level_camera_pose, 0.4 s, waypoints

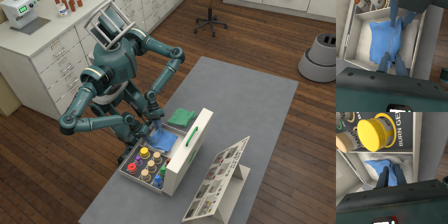R -196 1303 957, 51 84 -16, -75 53 39, 19. L -152 1302 1041, 18 74 -65, -74 54 40, 19. Base. Camera 1343, -6 74 67, 100 8 0
R451826489551584484425553539019 L462826510518574435426554540019 B500500500

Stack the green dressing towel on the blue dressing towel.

R447818491552584484425553539019 L460818516
